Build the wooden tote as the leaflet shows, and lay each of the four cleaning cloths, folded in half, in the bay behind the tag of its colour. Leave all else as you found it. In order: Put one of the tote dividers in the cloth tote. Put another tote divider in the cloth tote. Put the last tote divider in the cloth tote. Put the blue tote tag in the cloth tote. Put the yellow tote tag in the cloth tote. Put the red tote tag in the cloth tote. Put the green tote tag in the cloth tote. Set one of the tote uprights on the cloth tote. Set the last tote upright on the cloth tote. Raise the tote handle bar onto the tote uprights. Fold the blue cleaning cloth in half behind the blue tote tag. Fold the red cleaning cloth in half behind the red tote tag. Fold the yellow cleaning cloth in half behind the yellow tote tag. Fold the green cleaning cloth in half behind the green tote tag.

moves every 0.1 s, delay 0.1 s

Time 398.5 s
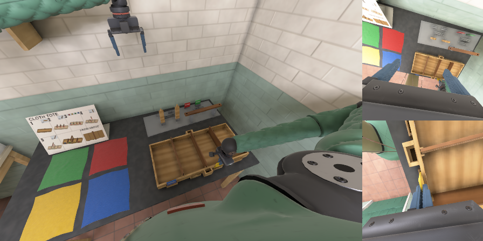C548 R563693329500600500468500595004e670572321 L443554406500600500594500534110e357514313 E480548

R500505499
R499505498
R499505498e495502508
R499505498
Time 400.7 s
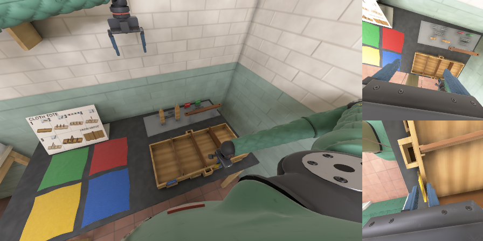C548 R563700329500600500468500595022e668575324 L443554406500600500594500534110e357514313 E480548

hold
R500493498
R500486498
R500476499
R499470500
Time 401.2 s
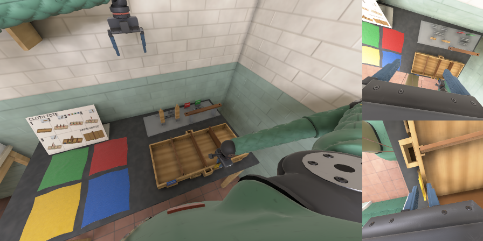C548 R563697329500600500468500595022e669574323 L443554406500600500594500534110e357514313 E480548

R496467507
R493470517
R490479531
R487488540
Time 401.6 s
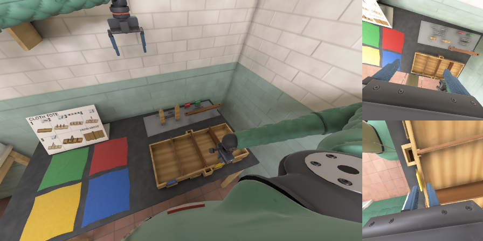C548 R562684335500600500468500595022e671569321 L443554406500600500594500534110e357514313 E480548

R485492546500499499500
R485493546e484504525
R485492547e482503526
R485492546e481503526
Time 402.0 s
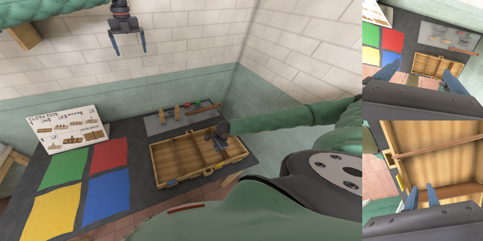C548 R557682351500600500467500594022e667570327 L443554406500600500594500534110e358514313 E480548

R485492545501499500500
R485493545
R485493545
R485493547
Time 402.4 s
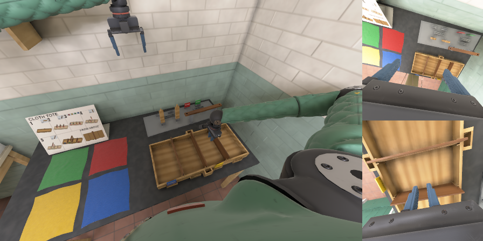C548 R551679370500600500466500594022e661571335 L443554406500600500594500534110e358514312 E480548

R486493546500499500500e476503526
R485492547
R485492546
R485493545
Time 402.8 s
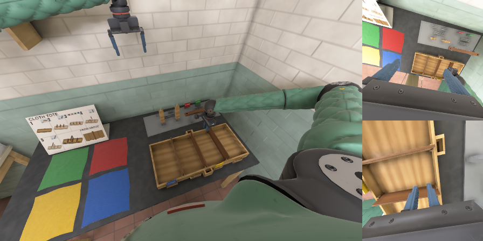C548 R546677390500600500466500594022e653572344 L443554406500600500594500534110e358514312 E480548

R485493544
R485492547501499500500e470504526
R485492547e469502526
R485493546e468504525
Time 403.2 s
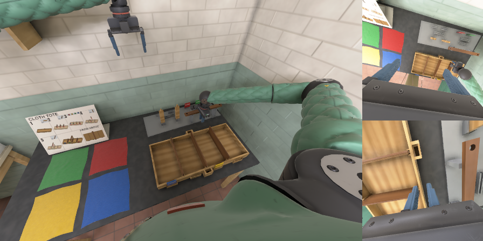C548 R540675409500600500465500594022e644573353 L443554406500600500594500534110e358514312 E480548

R485494545e467506524
R485495547e464507525
R485496546e462506525
R485497546
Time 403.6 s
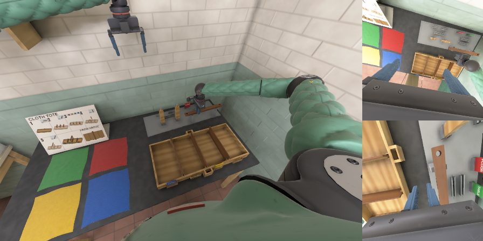C549 R534673428500600500465500594022e633574361 L443554405500600500594500534110e358514312 E480548

R484497546
R484497547
R485498546
R485498546e450510522
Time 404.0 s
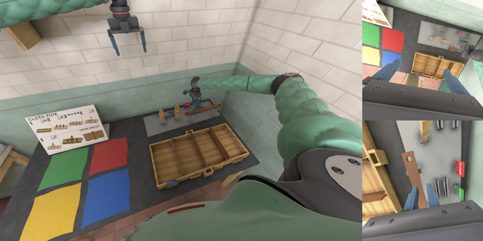C549 R528673448500600500465500594022e620576369 L444554405500600500594500534110e358514312 E480548

R484498546e446509522
R484497545e444510520
R485499543e442512518
R487503540e440513516
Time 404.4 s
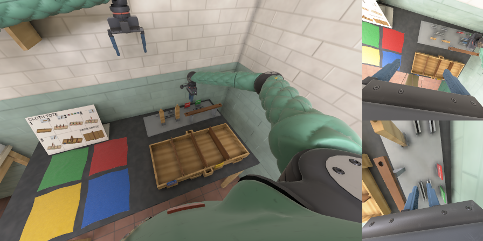C549 R522673468500600500465500594022e604578376 L444554405500600500594500534110e358514311 E480548

R490513531
R493523521
R496536511
R499541503
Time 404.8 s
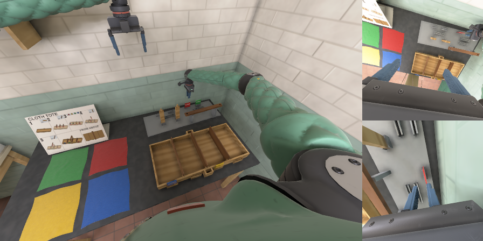C549 R518678482500600499465501594022e587582380 L444554405500600500594500534110e359513311 E480548

R500542498
R500535498
R500525497e463520500
R500515497
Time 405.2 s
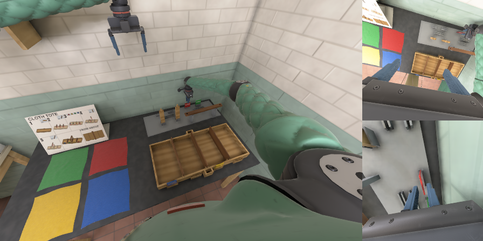C549 R518695483500600500465500594022e578592379 L444554405500600500594500534110e358513311 E480548

R500505498
R500501498
hold
hold
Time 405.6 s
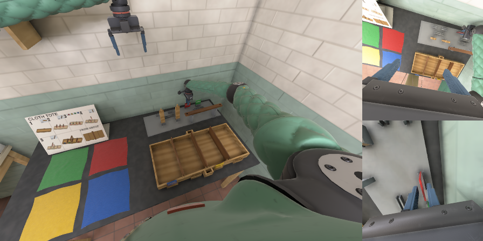C549 R518700483500600500465500594022e577594379 L444554405500600500594500534110e359513311 E480548

R500497498500500500478
hold
hold
hold
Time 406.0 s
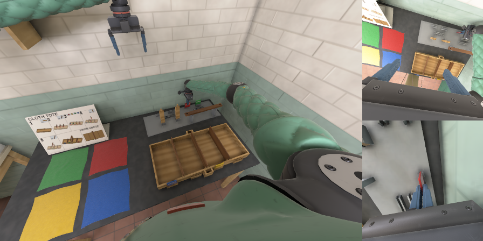C549 R518700483500600500465500594004e576594379 L444554405500600500594500534110e358513311 E480548

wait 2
R500492498
R500486498
R499476499
R499469498
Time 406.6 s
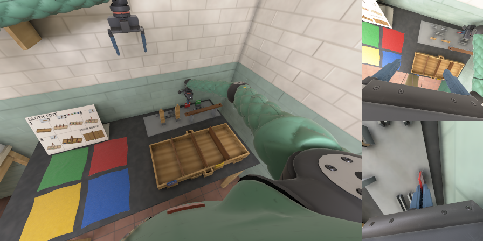C549 R518698483500600500465500594004e578593379 L444554405500600500594500534110e359513311 E480548

R500461496
R501455494
R503454489e509481503
R505457482e515480501
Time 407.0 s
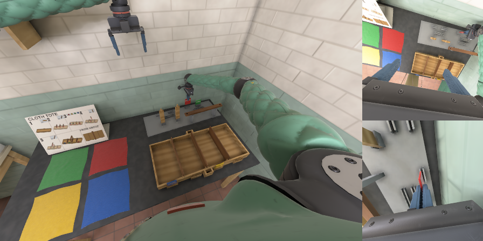C549 R518684482500600500465500594004e585586380 L444554405500600500594500534110e358513311 E480548

R508459476
R509462472
R512470469
R515478467
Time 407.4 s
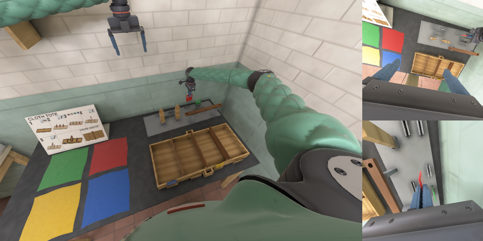C549 R521667474500600501465499594004e600576378 L444554405500600500594500534110e358513311 E480548

R519487463e526496490
R522493460499501500500e528496488
R524497458e529499486
R525500457499502500500e529500485
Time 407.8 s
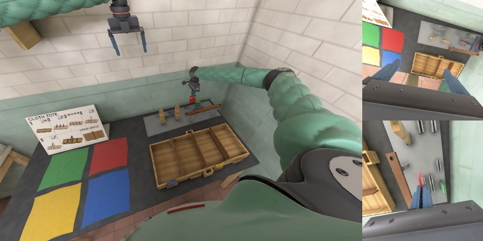C549 R528662460500600501465499594004e616572372 L444554405500600500594500534110e358514311 E480548

R524500458
R524499458500501500500
R524499459500501500500
R525501459
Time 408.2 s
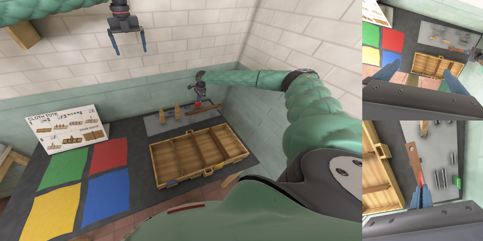C549 R538661443500600501467499594004e631569363 L444553405500600500594500534110e358514311 E480548

R527503460499501500500e523500482
R528504461e524496481
R527504463
R527505462
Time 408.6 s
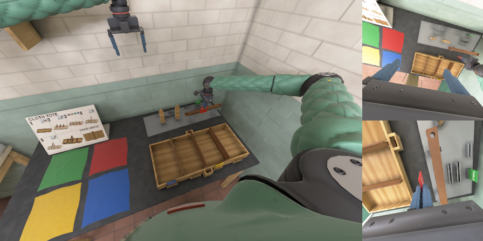C548 R549663428500600501468499595004e645568353 L443554405500600500594500534110e358514312 E480548

R528504462
R529505462
R528505462
R527504463
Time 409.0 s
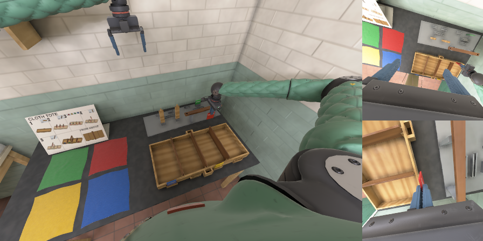C548 R560665413500600501468499595004e657566341 L443554405500600500594500534110e357514312 E480548

R527505462
R528505462
R528505462
R528504463
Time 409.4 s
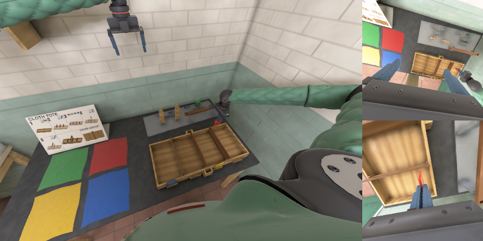C548 R571668398500600500468500595004e667564328 L443554406500600500594500534110e357514312 E480548

R528505462
R528505463
R527505462
R526505461
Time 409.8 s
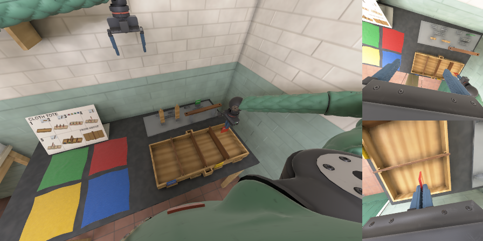C548 R583671383500600500468500595004e675560315 L443554406500600500594500534110e357514312 E480548

R524506461
R522508460
R518510458
R516511457
